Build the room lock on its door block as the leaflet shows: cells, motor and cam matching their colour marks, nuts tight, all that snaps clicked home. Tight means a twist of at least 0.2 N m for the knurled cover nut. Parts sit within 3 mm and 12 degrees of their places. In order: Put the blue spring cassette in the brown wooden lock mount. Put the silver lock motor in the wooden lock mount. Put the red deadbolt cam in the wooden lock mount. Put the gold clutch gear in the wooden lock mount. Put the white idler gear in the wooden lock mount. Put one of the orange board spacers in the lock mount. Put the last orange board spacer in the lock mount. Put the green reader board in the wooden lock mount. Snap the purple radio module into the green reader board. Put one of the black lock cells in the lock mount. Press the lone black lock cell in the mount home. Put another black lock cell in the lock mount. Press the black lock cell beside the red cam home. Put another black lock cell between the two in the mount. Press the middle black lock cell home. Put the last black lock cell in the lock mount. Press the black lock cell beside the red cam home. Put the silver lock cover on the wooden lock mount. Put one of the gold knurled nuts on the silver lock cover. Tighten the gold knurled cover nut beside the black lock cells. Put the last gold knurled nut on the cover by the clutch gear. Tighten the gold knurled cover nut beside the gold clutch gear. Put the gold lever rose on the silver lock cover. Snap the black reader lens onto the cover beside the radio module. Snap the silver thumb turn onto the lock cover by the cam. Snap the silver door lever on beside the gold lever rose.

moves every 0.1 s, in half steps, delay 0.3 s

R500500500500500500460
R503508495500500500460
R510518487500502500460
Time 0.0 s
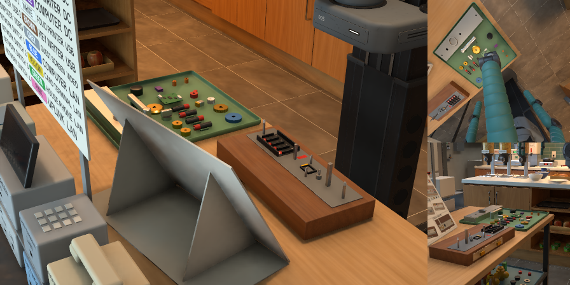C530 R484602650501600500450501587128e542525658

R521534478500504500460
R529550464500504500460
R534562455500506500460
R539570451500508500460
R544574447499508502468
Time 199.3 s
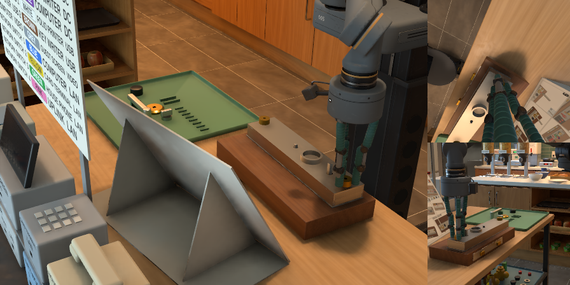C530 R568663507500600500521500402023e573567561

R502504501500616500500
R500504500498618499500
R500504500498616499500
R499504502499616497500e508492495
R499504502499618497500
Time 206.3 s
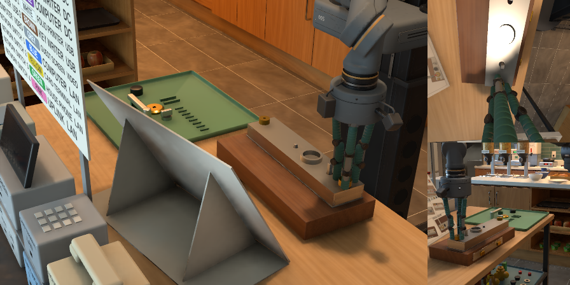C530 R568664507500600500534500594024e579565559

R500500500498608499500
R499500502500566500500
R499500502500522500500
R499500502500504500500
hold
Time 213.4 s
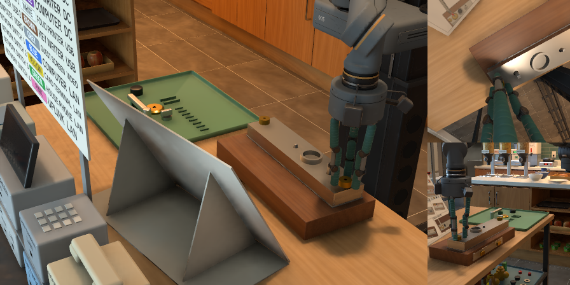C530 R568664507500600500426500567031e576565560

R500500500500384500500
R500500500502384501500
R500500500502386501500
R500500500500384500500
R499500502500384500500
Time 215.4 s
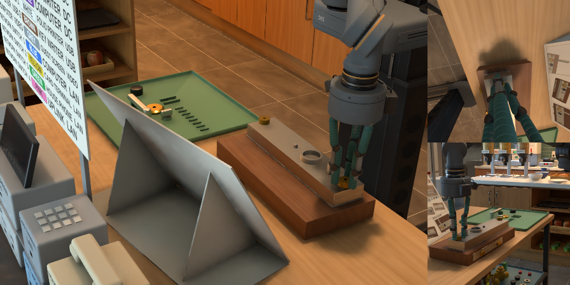C530 R568664506500600500444500417024e574567561

R503500499499614497500
R503500499500616500500
R503500499500616500500
R503500499498616499500
R503500499498616499500
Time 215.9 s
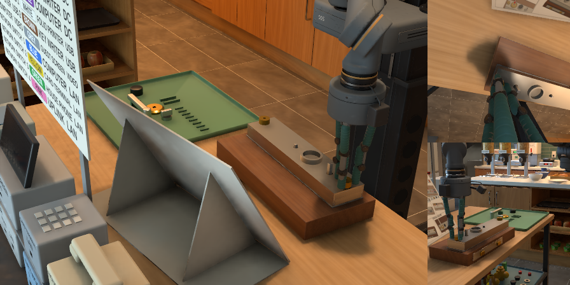C530 R568664507500600500401500514024e576565560

R501500498498616499500
R500500500498616499500
R500500500498616499500
R500500500500614500500
R500500500500616500500
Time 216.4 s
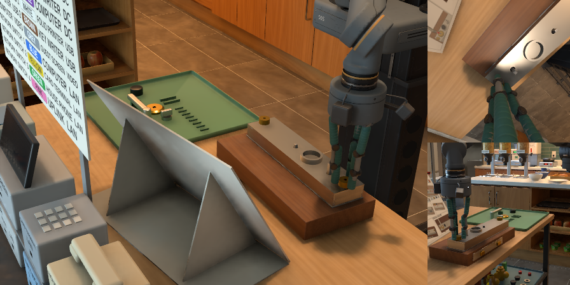C530 R568664507500600500469500595024e578565559

R500500500498616499500
R500500500498616499500
R500500500500616500500
R500500500500610500500
R500500500500568500500
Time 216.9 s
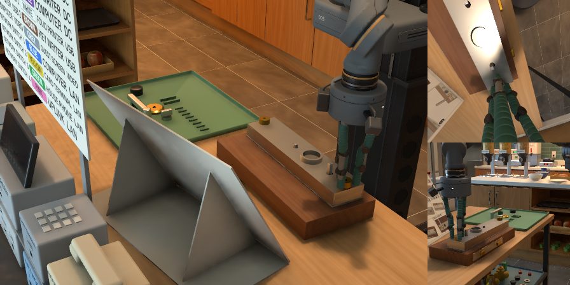C530 R568664507500600500572500570024e580565559

hold
R501500503500502500500
hold
hold
R499500502500452500510
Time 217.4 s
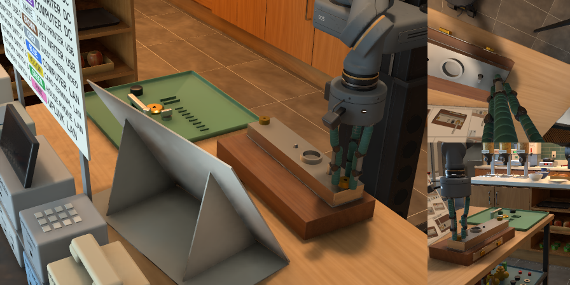C530 R568664506500600500600500503024e581566559

R500500500502402501507
R500500500502382501500
R500500500500384500500
R500500500500384500500
R500498500500382500500
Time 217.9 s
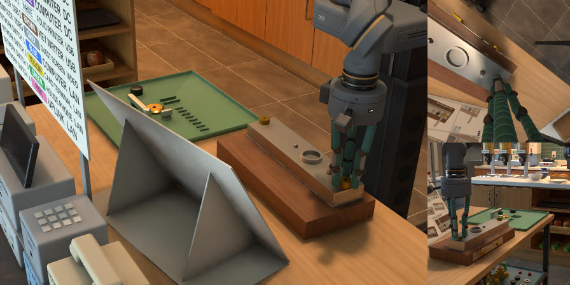C530 R568664507500600500592500539029e580566559

R500500500502384501500
R500500500502386501500
R500500500501384498500
R500500500501384498500
R500500500500384500500
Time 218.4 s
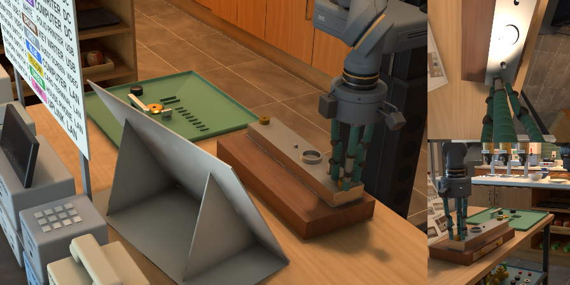C530 R568664507499600500505500600031e578565559

R500500500500382500500
R500500500502384501500
R500500500502386501500
R500500500500386500500
R500500500500384500500
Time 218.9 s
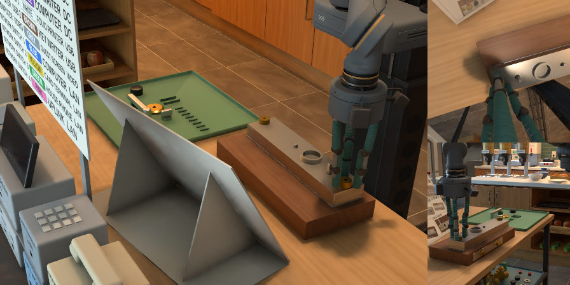C530 R568664507500600500413500549031e576565560

R500500500502386501500
R500500500502386501500
R500500500502384501500
R499500502500392500500
R500500500500434500500
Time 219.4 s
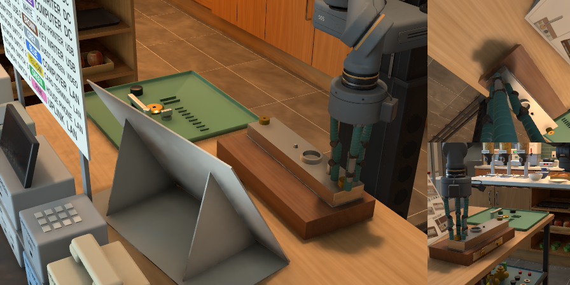C530 R568664506500600500417500444031e574566561

R500500500500478500500
hold
hold
R500500500500550500490
R500500500500600500500
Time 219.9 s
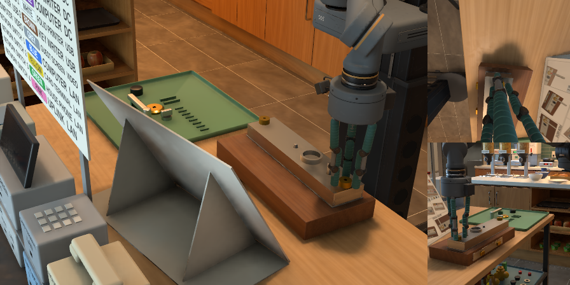C530 R568664507500600500477500403031e573567561

R500500500500616500500
R502500501499616497500
R502500501499618497500
R503500499498616499500
R503500499498614499496e511490497
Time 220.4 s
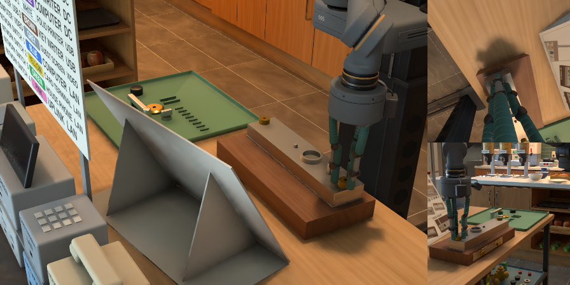C530 R568664506499600500427500432024e574567561

R503500499499614497500
R503500499498616499500
R503500499498618499500
R503500499498618499500
R503500499498616499500
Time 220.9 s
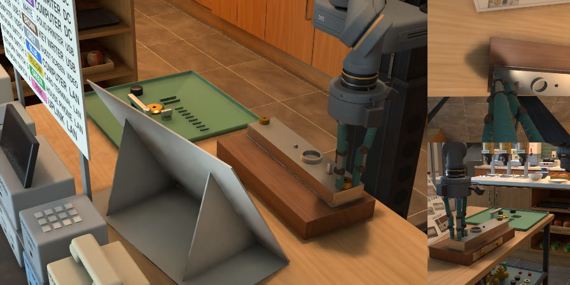C530 R568664507500600500406500535024e576565560

R501500498498616499500
R501500498498616499500
R501500498498616499500
R501500498498616499500
R500500500498616499500
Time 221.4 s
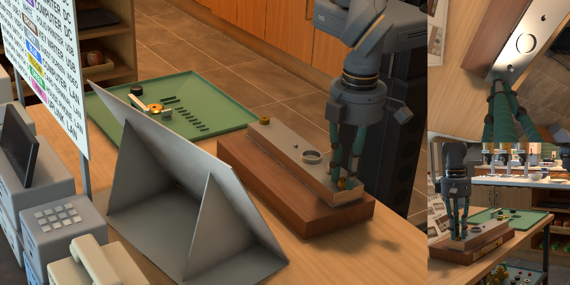C530 R568664507500600500491500600024e578565559

R500500500498616499500
R500500500498616499500
R500500500500608500500
R500500500500566500500
hold
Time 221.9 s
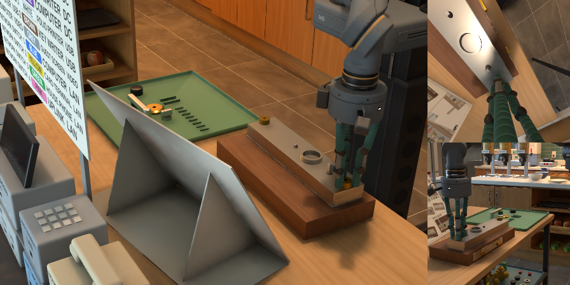C530 R568664507500600500585500552024e580565559

hold
R500500500500500500500
R500500500500492500510
R500500500500450500507
R500500500500406500500
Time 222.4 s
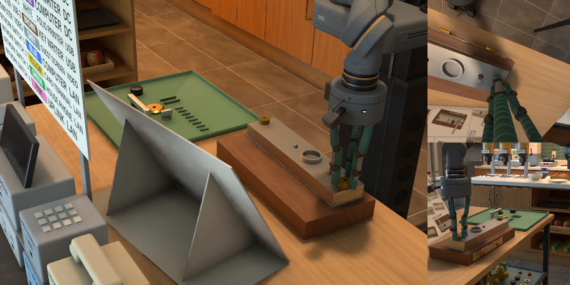C530 R568664506500600500600500503024e581566559

R500498500502388501500
R500498500502386501500
R500500500500384500500
R499500502500382500500
R500500500502384501500
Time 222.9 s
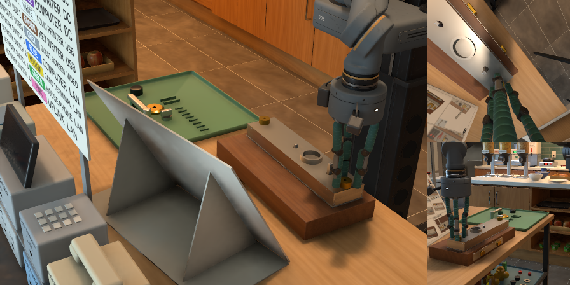C530 R568664507500600500581500558031e580565559

R500500500503384499500
R500502500501384498500
R498500499500384500500
R500498500500384500500
R502500501500384500500
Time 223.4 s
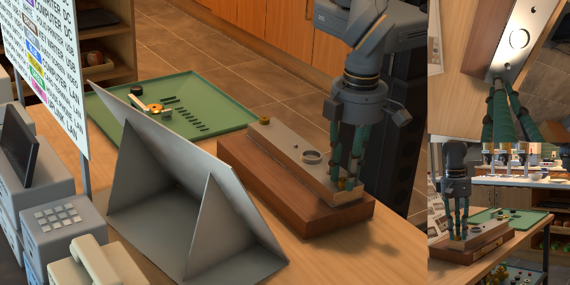C530 R569664507500600500483500599031e577565559

R500500500502384501500
R500500500502386501500
R500500500500386500500
R500500500500384500500
R500500500502384501500
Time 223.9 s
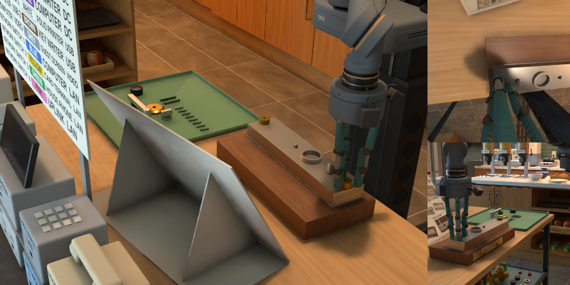C530 R568664507500600500404500528031e575566560

R500500500502384501500
R500500500502386501500
R499500502502384501500
R500500500502384501500
R500500500500392500500
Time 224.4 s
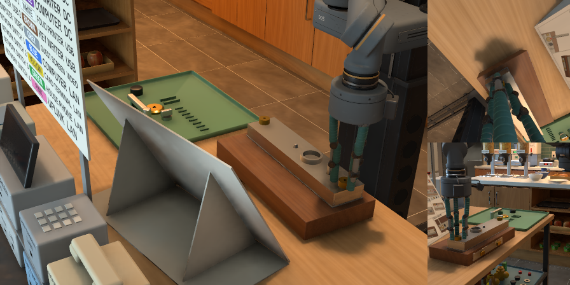C530 R568664506500600500432500427031e574566561

R502500501500432500500
R500500500500478500500
hold
hold
R500500500500548500487
